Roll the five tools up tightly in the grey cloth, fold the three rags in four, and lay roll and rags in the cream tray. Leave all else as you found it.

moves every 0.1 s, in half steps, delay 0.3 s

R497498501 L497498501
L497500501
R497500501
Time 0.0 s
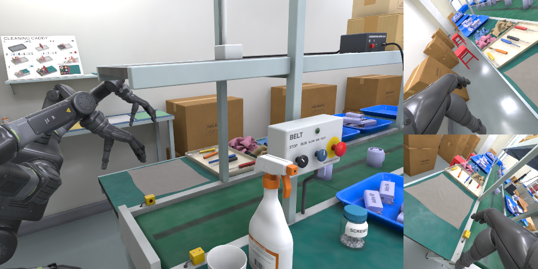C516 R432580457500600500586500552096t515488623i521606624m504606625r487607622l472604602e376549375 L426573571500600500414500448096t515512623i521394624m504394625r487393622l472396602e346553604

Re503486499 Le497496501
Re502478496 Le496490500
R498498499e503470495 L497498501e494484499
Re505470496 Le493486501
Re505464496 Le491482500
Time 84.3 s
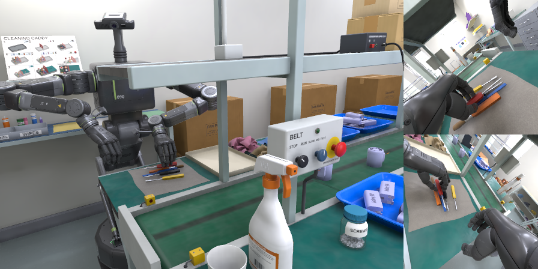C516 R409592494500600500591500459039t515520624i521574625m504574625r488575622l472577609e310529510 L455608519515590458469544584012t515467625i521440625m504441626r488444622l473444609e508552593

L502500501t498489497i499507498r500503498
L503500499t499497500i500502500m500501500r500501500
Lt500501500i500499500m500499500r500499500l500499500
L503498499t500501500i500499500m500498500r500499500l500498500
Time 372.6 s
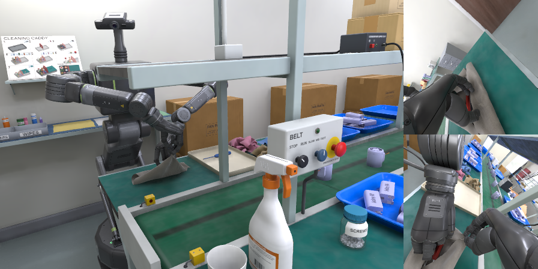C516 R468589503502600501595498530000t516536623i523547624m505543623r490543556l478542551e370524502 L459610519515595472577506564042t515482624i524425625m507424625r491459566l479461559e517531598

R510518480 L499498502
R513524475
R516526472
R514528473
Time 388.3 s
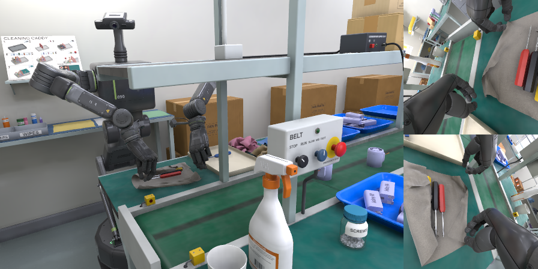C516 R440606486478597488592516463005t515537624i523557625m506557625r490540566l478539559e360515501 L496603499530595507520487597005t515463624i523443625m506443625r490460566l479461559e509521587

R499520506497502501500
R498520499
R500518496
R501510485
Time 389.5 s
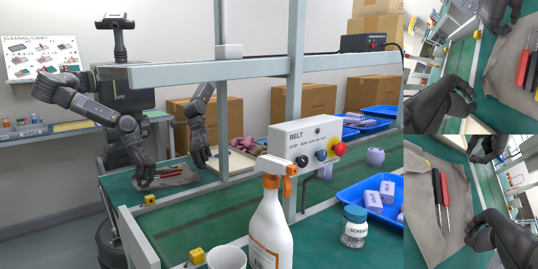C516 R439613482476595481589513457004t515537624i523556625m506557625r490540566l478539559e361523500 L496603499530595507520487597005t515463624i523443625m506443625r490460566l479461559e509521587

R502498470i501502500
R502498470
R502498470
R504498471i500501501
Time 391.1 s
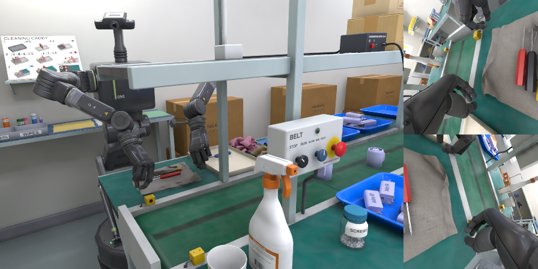C516 R441604465477595481589513457005t515537624i524557626m506557625r490540566l478539559e362519500 L496603499530595507520487597005t515463624i523443625m506443625r490460566l479461559e509521587

hold
R496494512t500495500i500506500m500505500 L492494512t500506500i500494500m500494500
R494490524t500489500i500511500m500511500 L486490522t500511500i500489500m500489500
R492482538t500487500i500513500m500513500 L479484537t500514500i500486500m500487500
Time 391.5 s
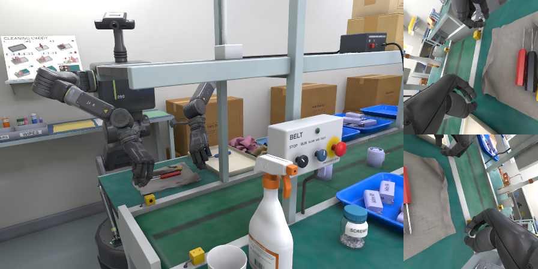C516 R441603465477595481589513457005t515537624i524557626m506557625r490540566l478539559e362519500 L496603499530595507520487597005t515463624i523443625m506443625r490460566l479461559e509521587

R490480546t500491500 L473480545t500510500
R492480552 L469482547499502502500
R491486554502502496500e488484501 L470486545501506503500e515484523
R493490548504504493500 L475492541500514509500e518488527
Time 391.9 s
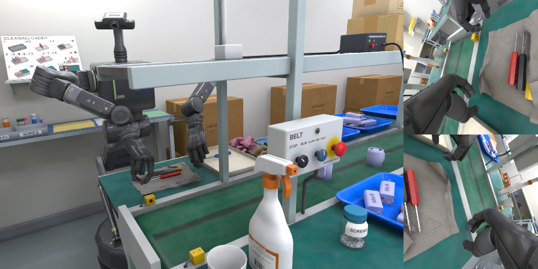C516 R440600471477595481589513457029t515525625i524569626m506570625r490540566l478539559e359516500 L492601504530595506520487597031t515476624i523430625m506430625r490460566l479461559e512518590

R493494544506506488500 L477494536500522513500
R494500542509508487500 L480500535501526516500
R495500540509508487500 L481500533501528516500
R495502540509506487500 L481502533500528518500
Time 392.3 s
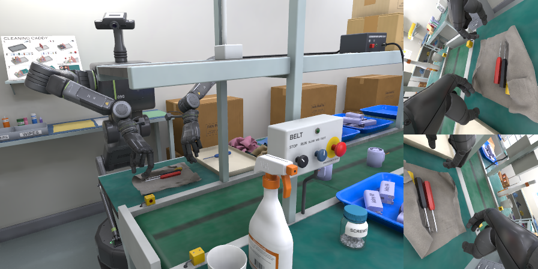C516 R439599481481597483589510455032t515524625i524570626m506571625r490540566l478539559e355514500 L486599512525597504529489595034t515478624i523428625m506429625r490460566l479461559e516516596

R494502542507506486500 L481502533500528518500
R494502542507508486500 L481502533500528518500
R494502542507508486500 L482502531498526517500
R494502542508508484500 L482502531498526517500
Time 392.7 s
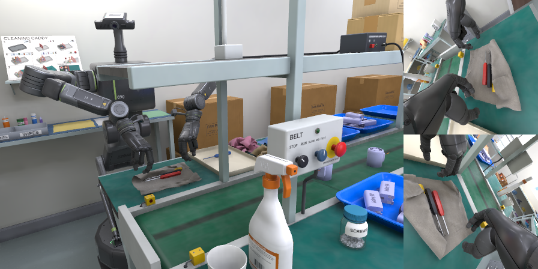C516 R438599489490599490587504451032t515524625i524570626m506571625r490540566l478539559e350517500 L482600519514599500548493587034t515478624i523428625m506429625r490460566l479461559e520518603

R494504542507506486500e479518501 L480504530499526515500
R496502534508506488500 L483502525500524513500
R498500526506504492500 L488500519499518511500
L495500511
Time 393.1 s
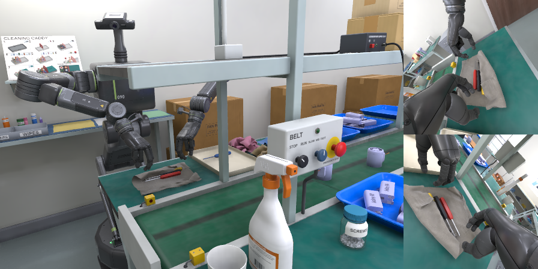C516 R437600497499600496584498446032t515524625i524570626m506571625r490540566l478539559e345521500 L478601524503600497563501577034t515478624i523428625m506429625r490460566l479461559e523524609

hold
hold
hold
hold
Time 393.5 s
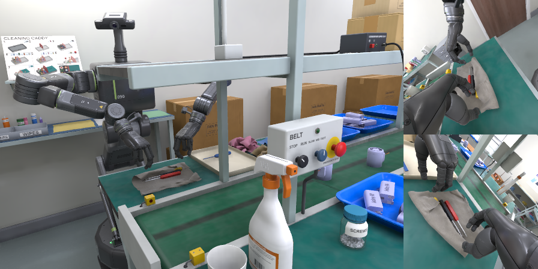C516 R437601501503600498583497445032t515524625i524570626m506571625r490540566l478539559e344523500 L476601527498600497569504572034t515478624i523428625m506429625r490460566l479461559e524527611

R497500501496498503500t500504500i500496500m500498500 L501500503500496496500t500497500i500503500m500503500
R496504500494494508500t500510500i500490500m500492500 L504504505501492489500t500491500i500509500m500508500
R492508498491488513500t500513500i500487500m500488500 L505508507499486484500t500488500i500512500m500512500e494460486
R491508495489484517500t500505500i500493500m500489500 L509510509497482479500t500488500i500512500m500511500e494452486
R491508495487482520500t500505500i500495500m500495500 L509510509497480476500t500496499i500502499m500502499
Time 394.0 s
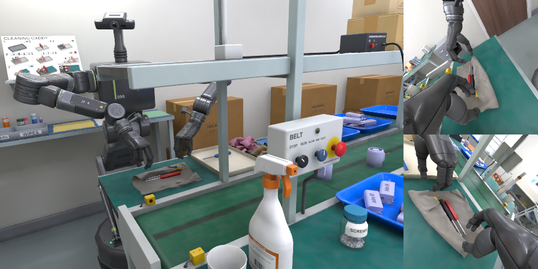C516 R437601500501600497584498446025t515527625i524567626m506568625r490540566l478539559e344522500 L477602527501600497567502574028t515475624i523432626m506432625r490460566l479461559e523526611

R491510495487484520500t500502499i499497499m500500499 L509512509498480477500t500500499i500502500m500502500
R491508495487484520500t501508497i499494498m500498498r500500499l501500499 L512512508498480477500t500501500i500501500
R490512497487484520500t500501499i500498499m500499500r499500500l501500500 L512514508498480477500t501493499i500505499m500505499r500500499l500500499
R492514498489486517500t500505498i500497499m500497499r500500499l500500499e530486502 L508514506497482480500t500500501i500502500m500502500r500500501l500500501
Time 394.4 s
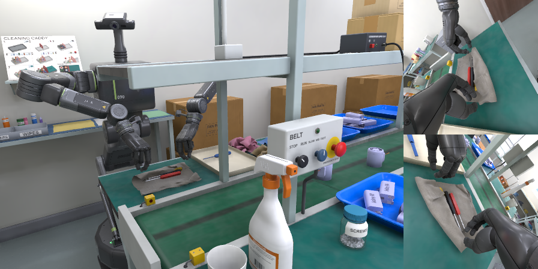C516 R435603499489599488590505456007t515535625i524557626m506559625r490540566l478539559e349519500 L479604529516599497557493582010t515466624i523440625m506440625r490460566l479461559e522518608

R495516497494490512500t501509497i499496498m500495498r500500497l500500498e520492501 L504514505497486485500t499500500i500501500m500501500r500500501
R498518499497494505500t501514495i498494498m500493497e513504500 L501516503t500495498i499503499m500503499r500500499l500500499
R497522501r500500497l501501497 L499518502t500499500i501500500m500499500r500500499l500501500
R497522501t500501500i500499500m500501501r500500497 L500518500t501497499i500501499m500501499l500500499
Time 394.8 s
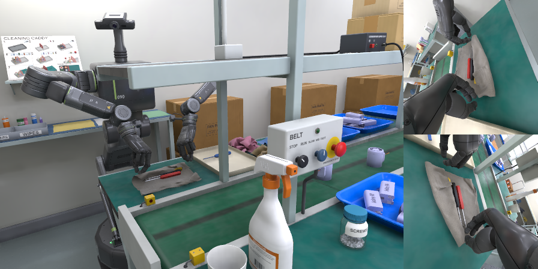C516 R433606498479596479592513464000t516542622i523553624m506556623r490540565l479539558e354517500 L482607530529596498546488588006t515464624i524443625m506443625r490460567l479461560e522521606

R499520502t500492503i501504501m500504503r500500503l500500503 L499516502t501494498i500503499m500503499r500499498l500500498
R497518505r500500502l500500503 L496516507t501490497i499505499m499505498r500500497l501500497
R494512508l500500502 L494512512i499504499r500500497l501499497
R489506512r500500502l500500501 L490506520t499506503i500496502m500496502r500500502l500500502
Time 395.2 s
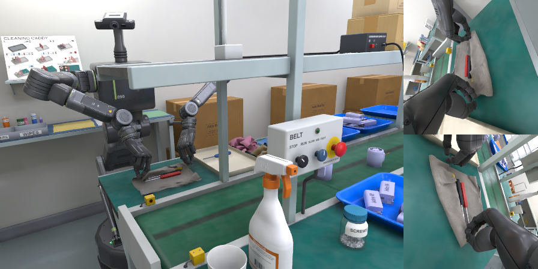C516 R433611498478595479593513465000t515543622i523554624m506554624r490540562l479540556e355520500 L482611530531595498545487589000t516460623i523445624m506445624r490460565l478461558e521524606

R485502517 L487500525i500496501r500500502
R484498519 L485498530e503500508
R484498519l500499501 L485498530i501498500r500500501
R482498518 L485498530t500501500
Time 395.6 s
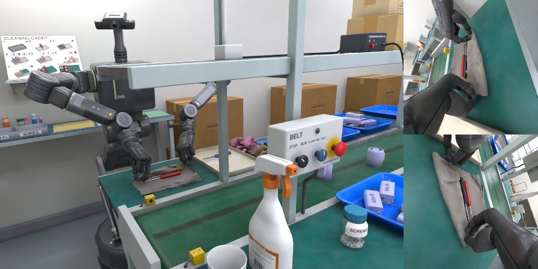C516 R431613500478595479593513465004t515537624i524557625m506557625r490540565l478540559e354522500 L480613533531595498545487589001t515461624i523445625m506444625r490460565l478461558e522526607

R482498518 L485500529
R484498519 L485500529
R484498519 L485498530
R484498519e497496501 L485498530
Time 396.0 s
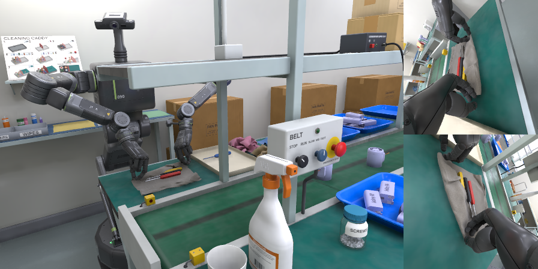C516 R428613503478595479593513465005t515537624i524557625m506557625r490540566l478539560e351523500 L478613539531595498545487589005t515463625i524443625m506443625r490460566l478461559e523526610

R485498517e496496500 L486498531
R485498517 L485500529
R484498519 L485500529
R484498519 L485498529
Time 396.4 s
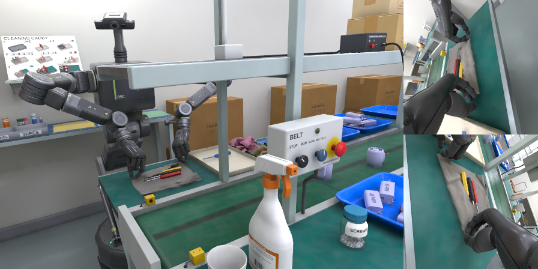C516 R425613506479595479593513465005t515537624i524557625m506557625r490540566l478539560e350522500 L475613544531595498545487589005t515463625i524443625m506443625r490460566l478461559e524528613

R482498518 L485498530
R484498519 L485498530i500500501
R485496517 L485498529
R486492515 L487494525e502496505
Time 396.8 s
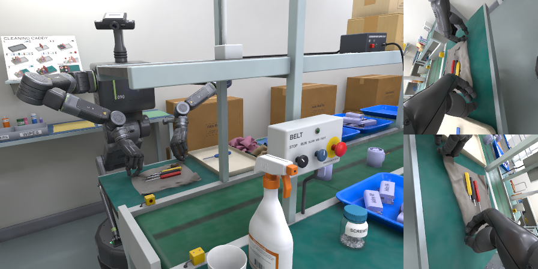C516 R422613510479595479593513465005t515537624i524557625m506557625r490540566l478539560e347523500 L472613550531595498545487589005t515463625i524443625m506443625r490460566l478461559e525530615

R487486512 L490486520e501490503
R494474508 L495474511
R498466504 L497466505i500500499
R499460502 L499460502
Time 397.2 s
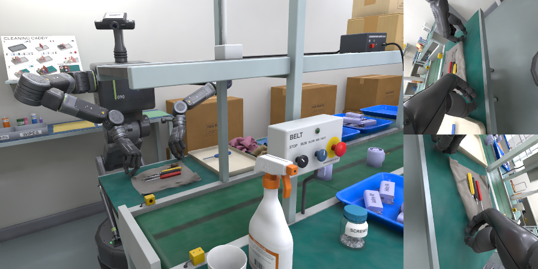C516 R419612513478595479593513465005t515537624i524557625m506557625r490540566l478539560e345523500 L469612555531595498545487589005t515463625i524443626m506443625r490460566l478461559e525530617

R499460502e496468503 L499460502
R499466502 L499466502
R499474502 L499474502
hold
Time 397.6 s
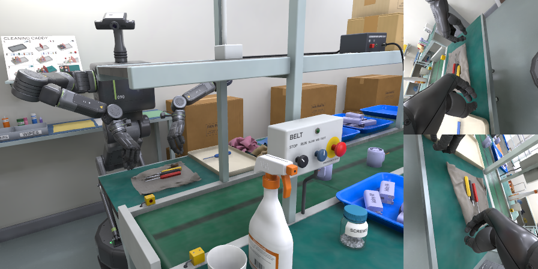C516 R419605513478595479593513465005t515537624i524557625m506557625r490540566l478539560e343518500 L469605555531595498545487589005t515463625i524443625m506443625r490460566l478461559e526525619

L498494499
hold
hold
hold
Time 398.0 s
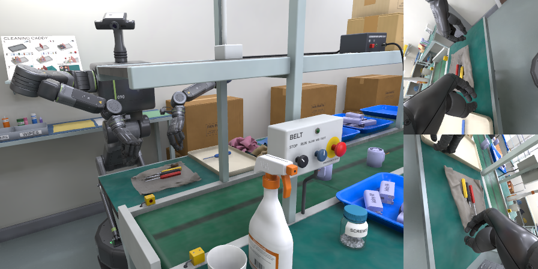C516 R419602513478595479593513465005t515537624i524557625m506557625r490540566l478539560e343516500 L469602555531595498545487589005t515463625i524443625m506443625r490460566l478461559e526523619

Lt504499500i501495501m500499500
Lt527488496i503474503m501484505r500501507l501500501
Lt545471484i504442493m501453505r498493532l500501513
Lt544456468i504431480m499423490r494453553l493479540
Lt521450458i501445474m497428476r490408534l482436538
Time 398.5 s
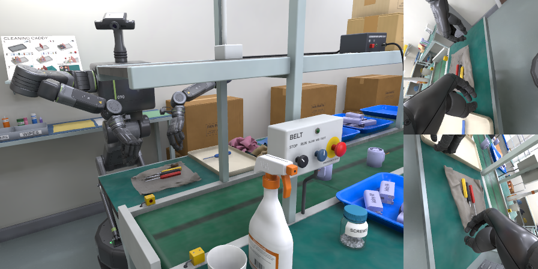C516 R419602513478595479593513465005t515537624i524557625m506557625r490540566l478539560e343516500 L469602555531595498545487589008t523461625i525435627m506440627r490460567l479461559e526523619

Lt497458463i498471480m497455476r492410503l478418510
Lt491475477r500444481l486439487
Lt493491493i497500500m500496497l497477486
Lt498507506i493522517m499517511r502504503
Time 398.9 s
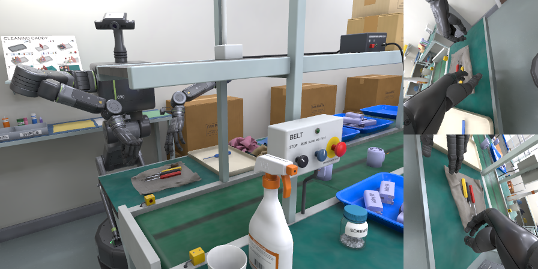C516 R419602513478595479593513465005t515537624i524557625m506557625r490540566l478539560e343516500 L469602555531595498545487589032t566407582i528363604m505357611r481379616l462405604e526523619

Lt495522513i490555527m499570515r503545517l502517511
Lt484536513i493579520m501598483r506587497l511559510
Lt471544502i498568506m503579456r507585460l517577481
Lt470538494i500539497m502535458r504550447l514558463
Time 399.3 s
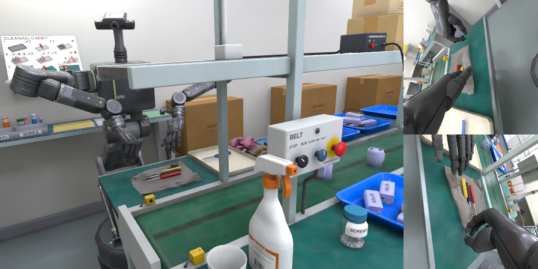C516 R419602513478595479593513465005t515537624i524557625m506557625r490540566l478539560e343516500 L469602555531595498545487588010t557405582i520383619m503377622r483375613l460385592e526523619

Lt481523494i501513497m501507481l509521462
L499498502t491510496i500502500m500502493l504502482
Lt497503499i500502500m500500494r500500497
R501496498t500494500i500506500m500506500 L501498498499498502500t497502498l501500498
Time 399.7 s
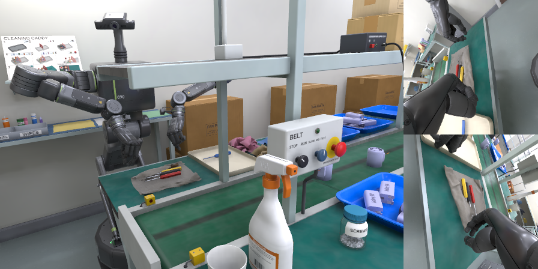C516 R419602513478595479593513465005t515537624i524557625m506557625r490540566l478539560e343516500 L469602555531595498545487589000t526452583i517448626m506456580r490460569l476461567e526523619

R505494496504498497500t500488500i500511500m500512500 L503498490496492503500t498502499i500503499l500500499
R510494489505494496500t500483500i500516500m500516500 L506500480495486506500
R513492484507490495500t500485500i500515500m500515500 L508500471490480511500
R515492483510488494500 L511500465488476514500
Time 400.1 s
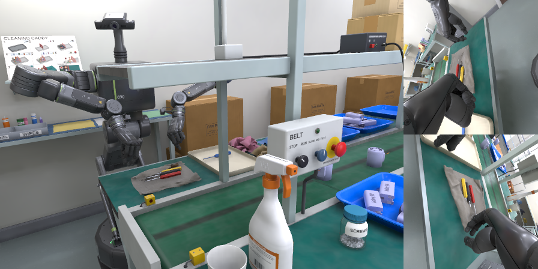C516 R419601513479596480593513465015t515532624i524562625m506562625r490540566l478539560e343516500 L469602554530595498543488590000t522455581i517451625m506456574r490460566l478461560e526524619

R516490481511488492500i500504500 L512500463486474513500
R516490481509488491500 L509502464486474513500
R514490480509488491500 L509502464486474513500e497520496
R517492480509488491500 L511502465486474513500
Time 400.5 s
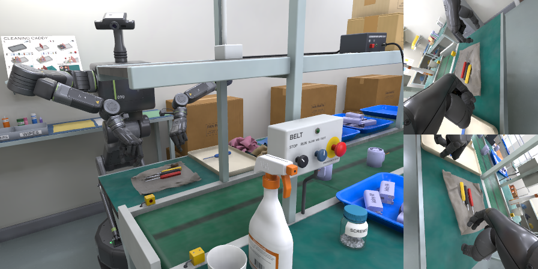C516 R423600509484597484596511473044t515518624i524577625m506577625r490540566l478539560e340515501 L471602547522597495529498596000t522456581i517452625m506456574r490460566l478461560e526528620

R517492480511490492500 L512500463486474513500
R516492481511490492500e497500501 L512502463488474514500
R516490481509488491500e493502501 L512500463488474514500
R516490481509488491500e496506500 L512500463486474513500
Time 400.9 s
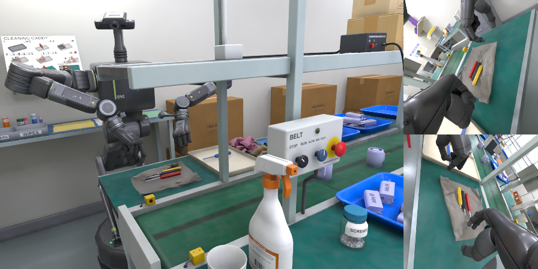C516 R426599505491599490598507481044t515517624i524577625m506577625r490540566l478539560e338513501 L473603540514598490511509599000t522456581i517452625m506456574r490460566l478461560e525532619

R515490479511490492500e498508499 L509502464486474513500
R517492480509488491500e501514498 L507504468487476512500
R522492480506488492500e504518497 L506506471491480509500
R525494481505486496500 L502510479495488506500
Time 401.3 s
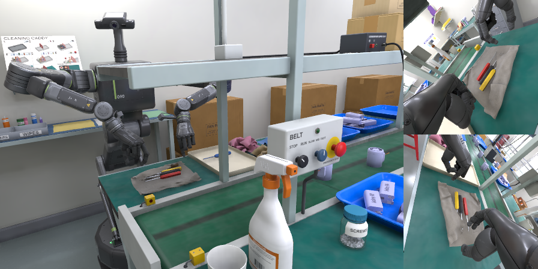C516 R430598501497600497599503489044t515517624i524577625m506577625r490540566l478539560e338514501 L476604532507598483492517598000t522456581i517452625m506456574r490460566l478461560e524538618

R529496483503484499500 L498516486
R529498483500484500500 L497516487
R529498483500484500500 L497518489
R529498483500484500500 L496516491
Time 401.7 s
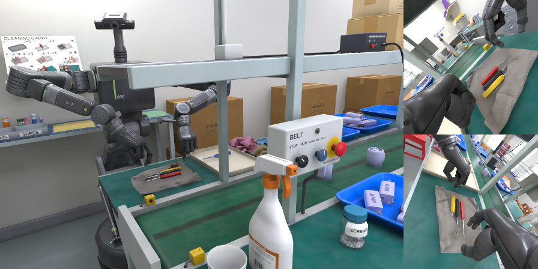C516 R435597497500600501600500499044t515517624i524577625m506577625r490540566l478539560e340517500 L476606527504598480481521596000t522456581i517452625m506456574r490460566l478461560e523542615

R528500485498484499500 L496516494
R525502486498484499500 L497516496
R522504489500486500500 L498516499
R521504490500488500500 L496514498
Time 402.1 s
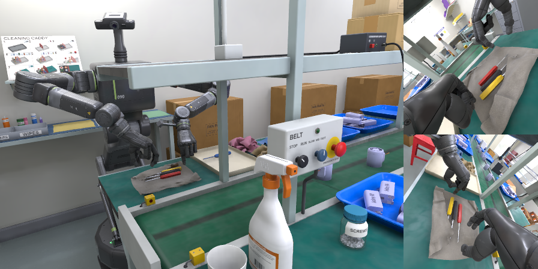C516 R441597494500600501600500510044t515517624i524577625m506577625r490540566l478539560e346522500 L476610525504598480482521596000t522456581i517452625m506456574r490460566l478461560e522544613

R519504494500490500500 L494510499
R518502496502490501500 L490506497
R515500497504492500500 L488500496
R515502497504494500500 L488498494e495498484
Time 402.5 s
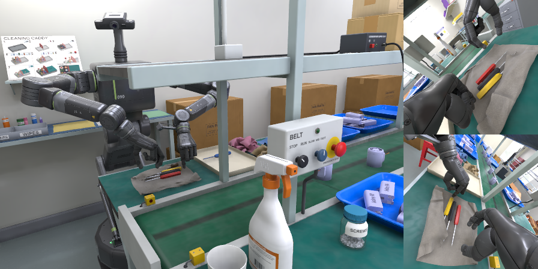C516 R446598491500600501598500519044t515517624i524577625m506577625r490540566l478539560e350526499 L475613524504598480482521596000t522456581i517452625m506456574r490460566l478461560e521547612

R515502497504494500500 L488498494
R517502497504494502500 L487494495
R517502497504492502500 L489490499
R520502501504490500500 L492480503
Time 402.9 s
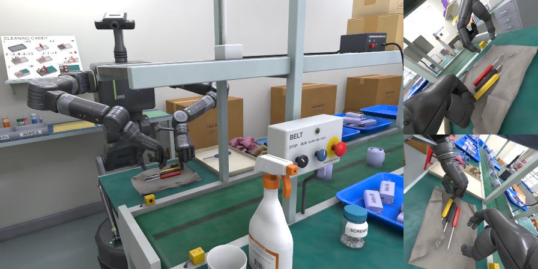C516 R449599491499600504597500524044t515517624i524577625m506577625r490540566l478539560e355530500 L473614523504598480481521596000t522456581i517452625m506456574r490460566l478461560e520547610

R519504503506490501500 L496470507
R523508507506490501500 L492468512496498498500
R528510512504492502500e543510508 L479476514488492496500
R532512516504494502500e545508509 L464486518482488495500
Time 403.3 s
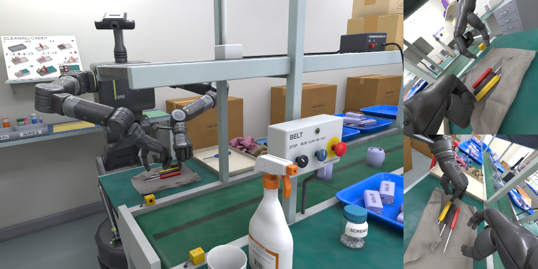C516 R453600490498600507595500530044t515517624i524577625m506577625r490540566l478539560e361533501 L471611523504598480482521596000t522456581i517452625m506456574r490460566l478461560e520546609

R533512519504494502500 L455490518479486494500
R534512522504494500500 L452492518477486493500
R534512522504496500500 L451492518477486493500e468546475
R530510520504496502500 L454494515479486494500
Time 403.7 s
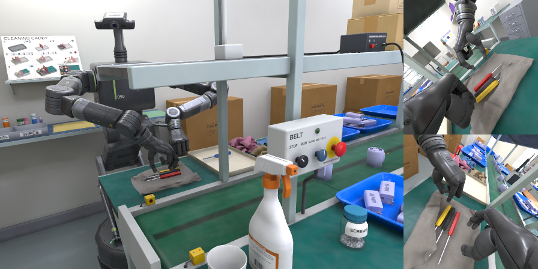C516 R459603493496599510594500535044t515517624i524577625m506577625r490540566l478539560e369535502 L466607525509595470476531592000t522456581i517452625m506456574r490460566l478461560e518551609

R523510516 L464496513482488495500
R515504510 L478498509488492496500
R506500505500500500500
L496498500
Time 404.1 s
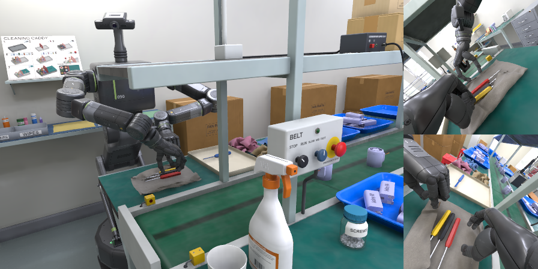C516 R465605497495599513593500538044t515517624i524577625m506577625r490540566l478539560e377538505 L458606528516589458469545584000t522456581i517452625m506456574r490460566l478461560e512560604

L497498501
hold
R499500502
R496504503
